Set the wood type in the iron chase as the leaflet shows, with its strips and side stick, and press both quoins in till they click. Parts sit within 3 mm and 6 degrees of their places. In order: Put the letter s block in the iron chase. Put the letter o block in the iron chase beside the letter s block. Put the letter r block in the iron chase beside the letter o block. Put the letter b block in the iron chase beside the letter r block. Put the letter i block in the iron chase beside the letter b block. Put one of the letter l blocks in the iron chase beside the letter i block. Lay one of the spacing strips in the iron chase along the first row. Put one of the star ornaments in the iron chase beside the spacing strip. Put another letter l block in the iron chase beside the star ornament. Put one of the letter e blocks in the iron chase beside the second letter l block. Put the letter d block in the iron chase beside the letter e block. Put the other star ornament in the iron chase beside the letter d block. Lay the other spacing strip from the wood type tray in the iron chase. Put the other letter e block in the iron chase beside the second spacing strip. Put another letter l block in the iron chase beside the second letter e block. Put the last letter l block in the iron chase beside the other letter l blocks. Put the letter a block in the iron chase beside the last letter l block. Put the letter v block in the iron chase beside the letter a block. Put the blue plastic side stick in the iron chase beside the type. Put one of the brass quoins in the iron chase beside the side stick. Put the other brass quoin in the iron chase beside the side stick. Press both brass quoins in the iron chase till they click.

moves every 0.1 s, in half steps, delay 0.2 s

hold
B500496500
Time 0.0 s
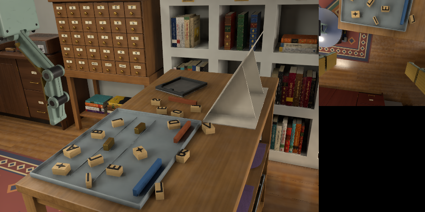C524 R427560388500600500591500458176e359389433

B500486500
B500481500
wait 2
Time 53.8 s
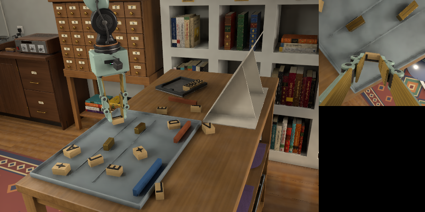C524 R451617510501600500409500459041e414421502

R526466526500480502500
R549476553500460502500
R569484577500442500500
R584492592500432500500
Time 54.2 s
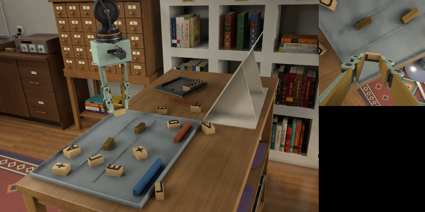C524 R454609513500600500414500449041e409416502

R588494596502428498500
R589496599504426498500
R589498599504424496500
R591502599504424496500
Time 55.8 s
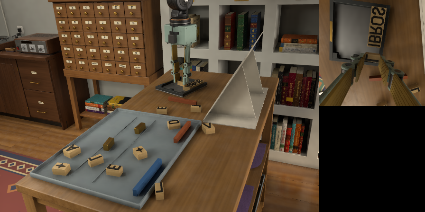C524 R517612583499600499572500431041e429463540

hold
hold
hold
R502514500
R504526502
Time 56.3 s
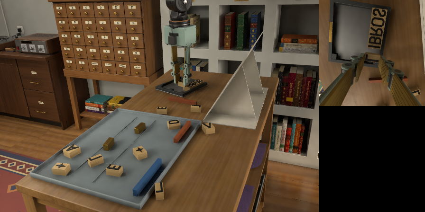C524 R517613583500600500572500431041e428462540

R506534505
R507530507
R509520507
R509512507
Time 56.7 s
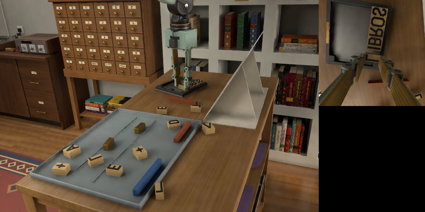C524 R518618583499600500572500431041e430466541

R506506505
R504504502
hold
hold
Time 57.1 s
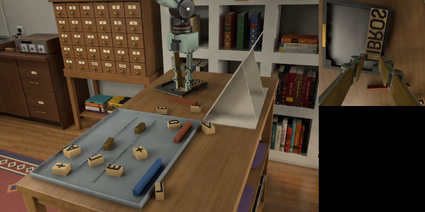C524 R519621584500600500572500431041e431470542

R502500502500498500514
R502500502500498500506
hold
hold
hold
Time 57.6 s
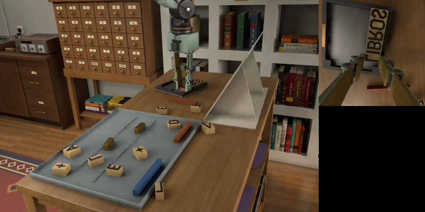C524 R519621585500600500573500431042e431471542

R500498498
R500494498
R500482500
R499472492500498500500
R495472443500488500500
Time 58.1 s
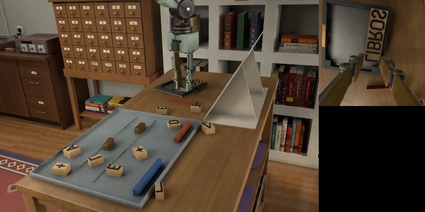C524 R520620585500600500573500431047e431470542

R492484393500476500540
R491500377500472502540
R489514397500476502540
R493518441500486502540
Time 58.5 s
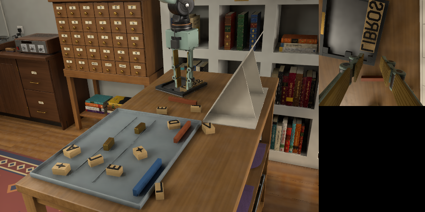C524 R519616574501600500579499438047e430462535

R498510478498496502540
R502504498496500502540
R500502502496500502540
R500500500498500500540
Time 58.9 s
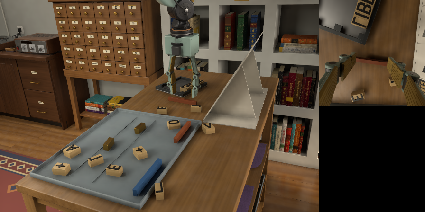C524 R518618559500600502585500448096e432458526

R500500502500500500527
hold
hold
hold
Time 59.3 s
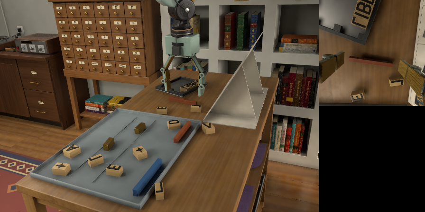C524 R518618559500600500585500448152e432459527

R498514500500502500500
R498526500500502500495
R500536500
R500532500
R500520500
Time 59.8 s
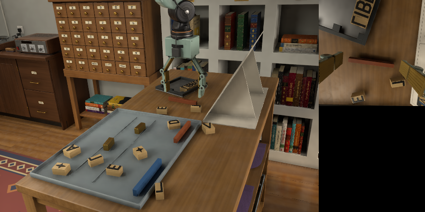C524 R517621559500600500585500447152e433460528

R500510500500500500484
hold
hold
hold
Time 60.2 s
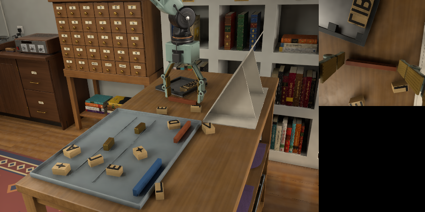C524 R517626559499600500585500447138e434464528

hold
R500498500
R500496500
R500486500
R500476500
R500464500
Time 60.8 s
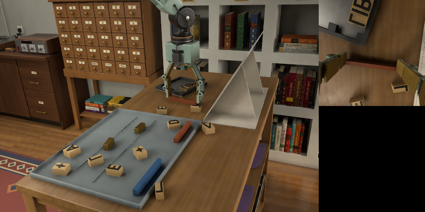C524 R517625559500600500585500447135e434463528

R500460502500498500500
R501462510500492500500
R502472522500480500500
R506482545498462502500
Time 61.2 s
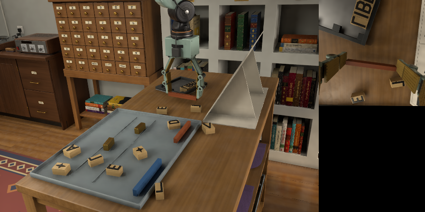C524 R517619560500600500585500447135e432459527

R508486565498444502500
R509492577500434500500
R509496581502430498500
R508496583502428498500
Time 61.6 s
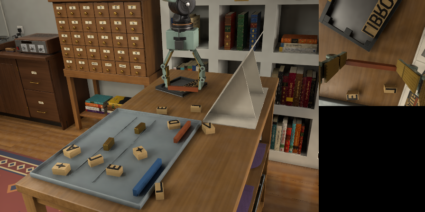C524 R518614566500600500594500466135e431460532

R508498585502428498500
R508504583502428498500
R509504579502430498500
R508508569502440498500
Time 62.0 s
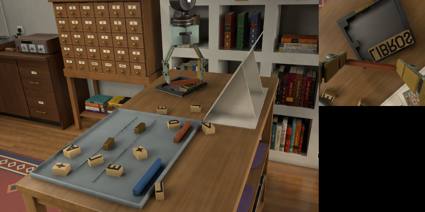C524 R520613586499600499597501525135e430467542

R507510557502452498500
R504514539502468498500
R502514522502480498500
R501512510
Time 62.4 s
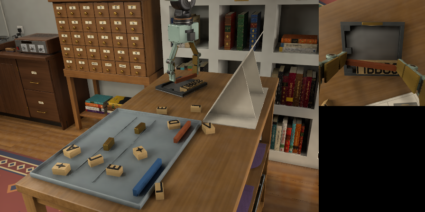C524 R521614600499600499576501565135e430477550

R502506502
R500502500502500500500
hold
R500500500
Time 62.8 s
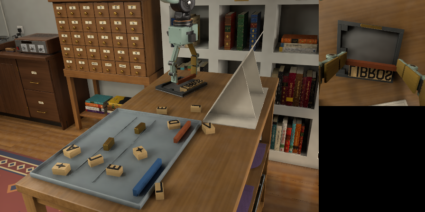C524 R522616603500600499570500572135e430479552

hold
R500504500
R500512500
R500524500
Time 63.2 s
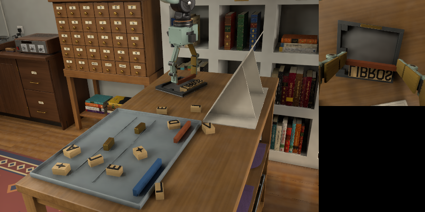C524 R522617603500600500569500572135e430479552

R502528498
R502526498
R504518496
R506510497
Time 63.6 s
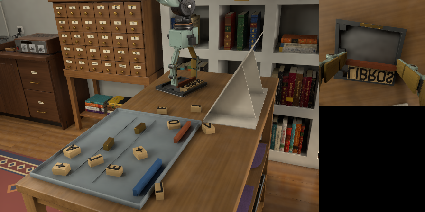C524 R522621603500600500569500572135e431482552

R506502497
R504500498
R502502498
hold
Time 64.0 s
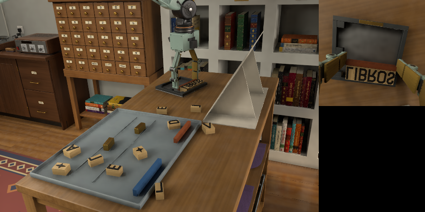C524 R523623603500600500570500572135e432484552

hold
R500502500
hold
hold
R502500498500500500515
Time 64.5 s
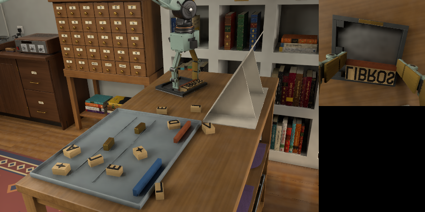C524 R523623603500600500569500572135e432484552

R502500500500500500506
hold
R500500500
hold
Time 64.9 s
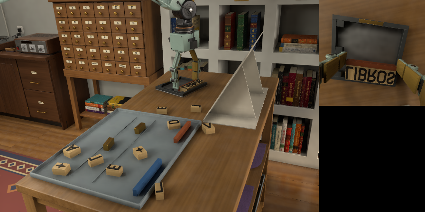C524 R523624602500600500569500572141e432484552

hold
hold
R500498500
R500494500
R500482500
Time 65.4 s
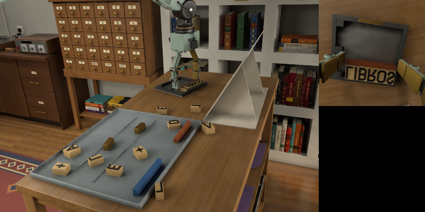C524 R523624602500600500569500572141e432484551

R498470498
R493464485500506500500
R489464465500514500460
R478468432500524502460
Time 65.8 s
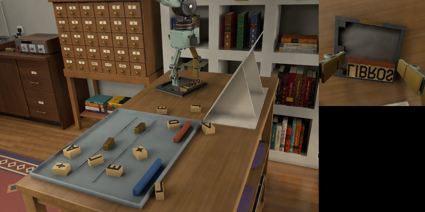C524 R523619602500600500570499572141e431482551

R469474401500534502460
R463480382500542502460
R457480376500546502460
R458482372498546504460
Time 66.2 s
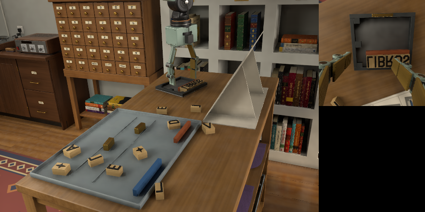C524 R518613586501600501583499556107e429467543

R458486370498546504460
R458490372497546506462
R458490372497546506500
R460492372496546504500
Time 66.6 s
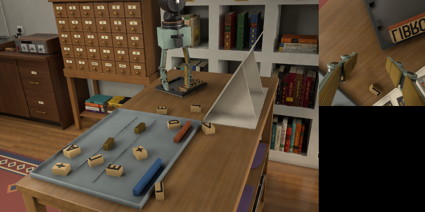C524 R509610559502600502597498525075e426448528

R460496372496546504500
R457496374498546504500
R460498372498546504500
R458500372497546506500
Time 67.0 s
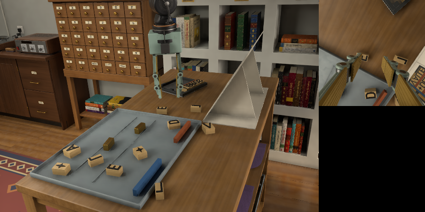C524 R500609532502600502600498491058e424437512

R459502374495546506500
R459502374496546504500
R459502374498546502500
R458504372498546504500
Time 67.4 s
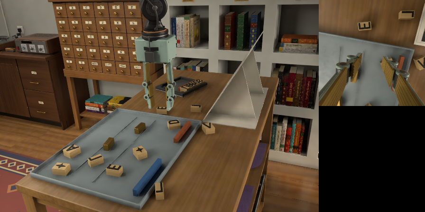C524 R492609505501600501591500458058e422430496

R458506372498546504500
R460506372496546504500
R459508376496544504500
R466510392496538502500
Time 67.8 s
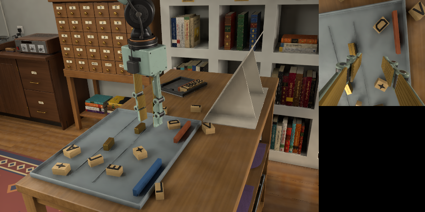C524 R483609478501600502571501429058e420425478

R472512413496530502500
R481514442496522502500
R489520465496514502500
R495516486
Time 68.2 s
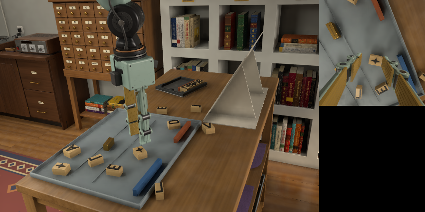C524 R476611458501600502552501414058e418424463

R500510496498500502500
hold
hold
hold
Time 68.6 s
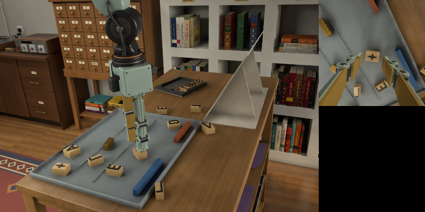C524 R475614454500600501546501411058e419425460

hold
R500512500500502500500
R502522500500502500495
R502528500
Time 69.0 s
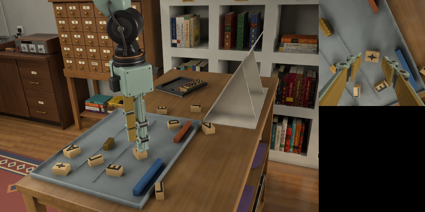C524 R475614454500600500547500412058e419426460

R500526502
R500518502500500500505
R500508500500500500484
hold
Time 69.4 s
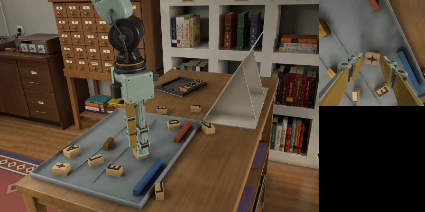C524 R475620454500600500546500411053e422429460

hold
hold
hold
hold
